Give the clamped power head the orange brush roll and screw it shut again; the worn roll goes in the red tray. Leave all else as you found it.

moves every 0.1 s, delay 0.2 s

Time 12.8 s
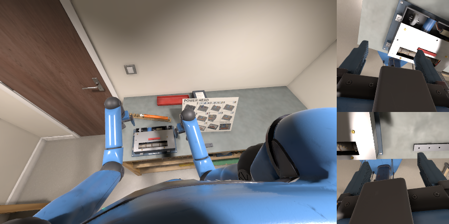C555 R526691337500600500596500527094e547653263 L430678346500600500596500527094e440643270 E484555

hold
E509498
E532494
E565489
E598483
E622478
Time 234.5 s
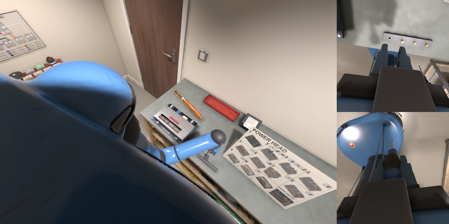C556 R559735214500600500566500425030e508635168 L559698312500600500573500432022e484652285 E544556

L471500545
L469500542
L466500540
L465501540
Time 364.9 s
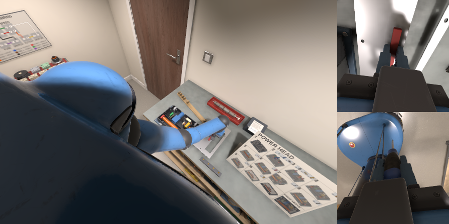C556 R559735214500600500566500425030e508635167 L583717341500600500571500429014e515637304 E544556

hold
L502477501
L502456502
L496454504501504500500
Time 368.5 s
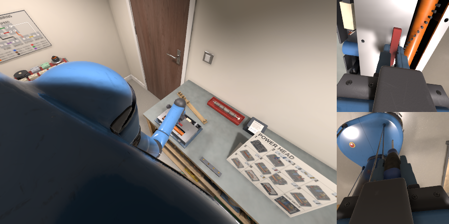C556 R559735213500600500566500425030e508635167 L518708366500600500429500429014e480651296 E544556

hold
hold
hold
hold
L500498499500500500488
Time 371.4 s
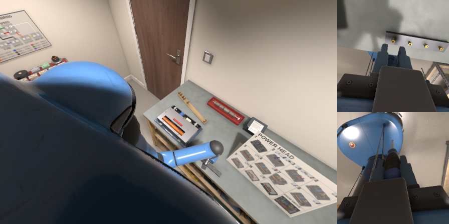C556 R559735213500600500566500425030e508635167 L560712299500600500571501429022e482652281 E544556

L502521502
L501515501
L500508501
hold
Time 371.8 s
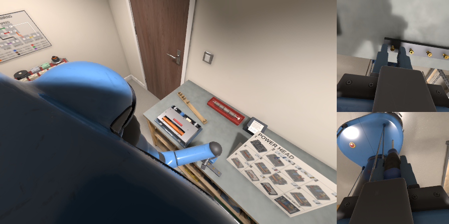C556 R559735213500600500566500425030e508635167 L561721300500600500571501429022e484652282 E544556

L500500500
L500500500499500500478
hold
L500500500500500500500
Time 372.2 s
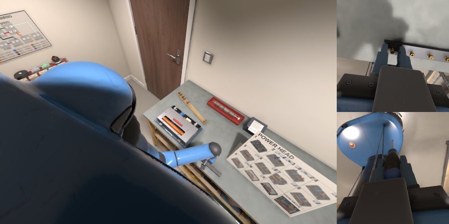C556 R559735214500600500566500425030e508635167 L561722300500600500571500429022e485652282 E544556

hold
hold
hold
hold
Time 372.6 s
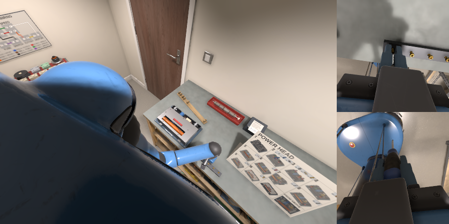C556 R559735214500600500566500425030e508635167 L561722300500600500571500429008e484652282 E544556

L500499500
L500497500
L500491500
L500486500
L500480500
L499478500
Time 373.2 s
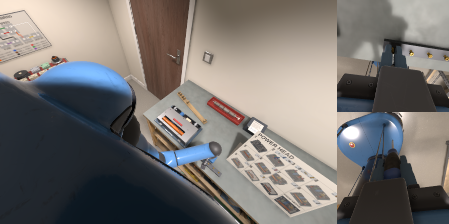C556 R559735214500600500566500425030e508635167 L561719300500600500571500429008e484652282 E544556

L500485500
hold
hold
hold
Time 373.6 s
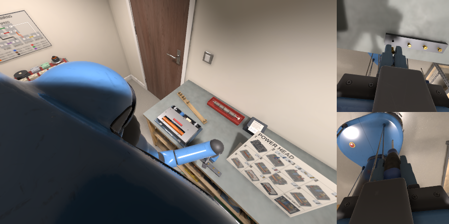C556 R559735214500600500566500425030e508635167 L561712300500600500571500429008e484652282 E544556

L494488519501499498500
L487475538502499496500
L482471543502499495500
L478472542503499495500
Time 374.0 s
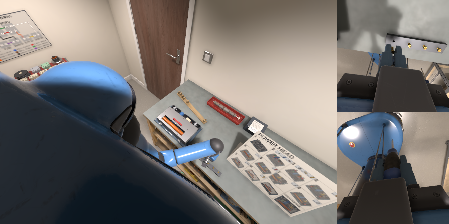C556 R558735214500600500566500425030e507635168 L559708306502600501571499430008e481652282 E544556

L475471540504498496500
L472471537504498497500
L470471535505499497500
L468472533505499497500
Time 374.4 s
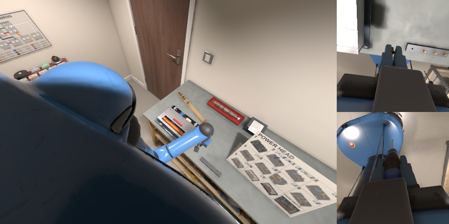C556 R559735213500600500566500425030e508635167 L550695324509599505573496431008e476653282 E544556

L468475532505499498500
L470480532504499500500
L476491535503499501500
L484502540502499502500
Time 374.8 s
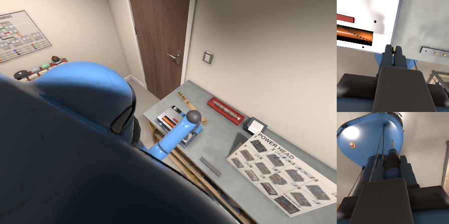C556 R559735214500600500566500425030e508635167 L536684338514598511573498432008e473653281 E544556

L490511545500500504500
L493517548498501505500
L491519550498501504500
L487518550498501504500
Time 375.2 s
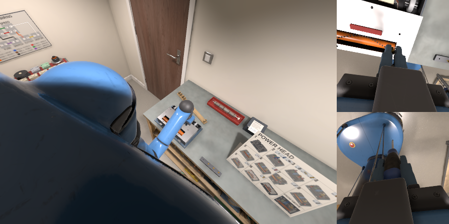C556 R559735214500600500566500425030e508635168 L530686356510599512574501432008e479652291 E544556

L483516549498501504500
L479515547497501503500
L475513546497501503500
L472511545497501503500
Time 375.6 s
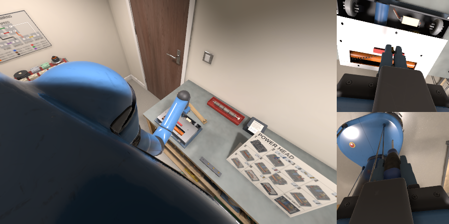C556 R559735213500600500566500425030e508635167 L523694378504600507572502431008e484648306 E544556

L468510543496501502500
L467508538496501502500
L479504522
L493500507
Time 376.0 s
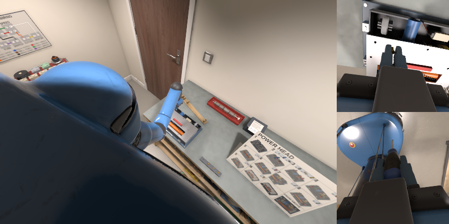C556 R558735214500600500566500425030e507635167 L510699397501600501571500430008e484641322 E544556

hold
hold
hold
hold
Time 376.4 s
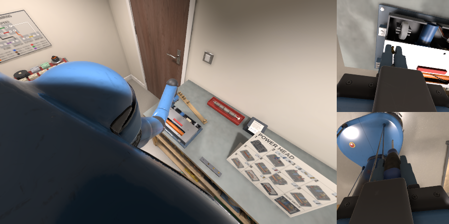C556 R559735214500600500566500425030e508635167 L507699401500600500571500430008e484640324 E544556

L498505499
L496509497
L496510495
L497509495
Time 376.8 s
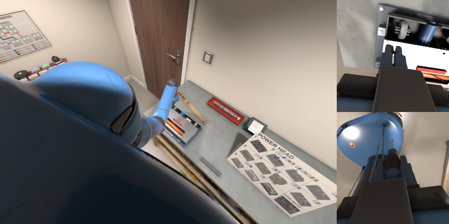C556 R559735213500600500566500425030e508635167 L506701400500600500571500430008e483640323 E544556

L498509497
L499508499
L500505500
hold
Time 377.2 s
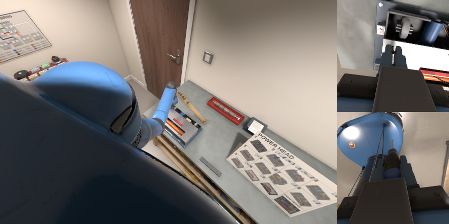C556 R559735214500600500566500425030e508635168 L505705399500600500571500430008e483641322 E544556

hold
hold
L500501500
L500503500
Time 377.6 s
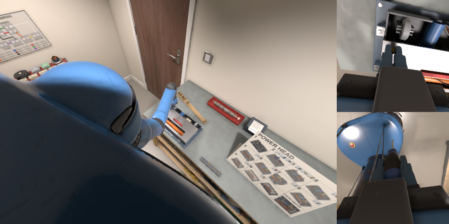C556 R559735213500600500566500425030e508635167 L505706398500600500571500430008e483641322 E544556

hold
L500501500
hold
hold
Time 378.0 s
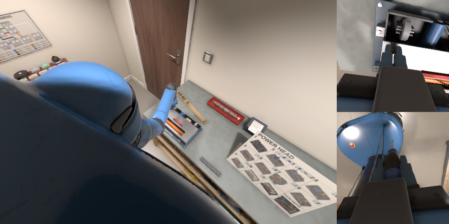C556 R559735213500600500566500425030e508635167 L505707398500600500571500430008e483641322 E544556

L500501500
L500502500500500500514
hold
L500500500
hold
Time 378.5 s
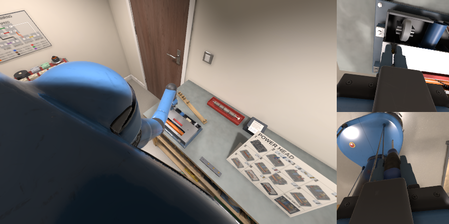C556 R559735214500600500566500425030e508635167 L505707399500600500571500430008e483641322 E544556

hold
hold
L500499500
L499491500
L499483499
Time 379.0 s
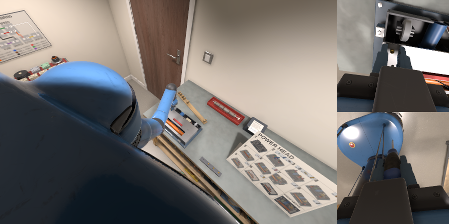C556 R559735214500600500566500425030e508635167 L505707398500600500571500430022e483641322 E544556

L498480497
L496481495
L497488497
L499496499
